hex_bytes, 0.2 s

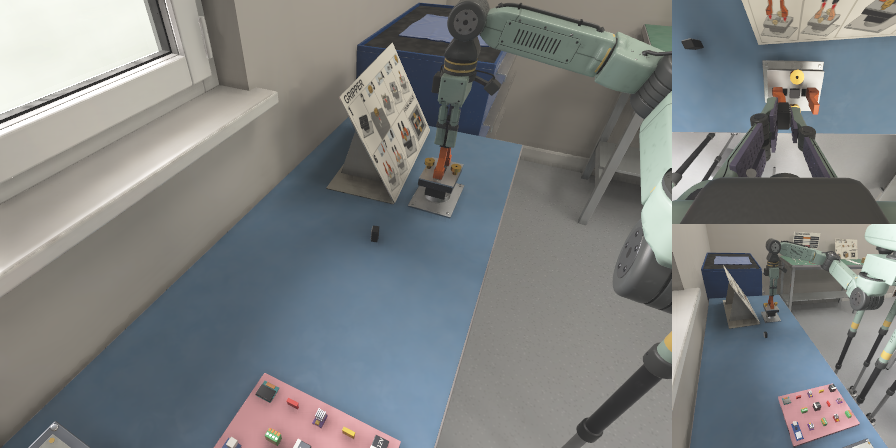R 246 439 803, 1 100 0, 44 -1 90, 14. Base. Camera 627, -1 66 75, 100 2 0

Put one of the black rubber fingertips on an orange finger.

8057FC86F800800800FFB800800800
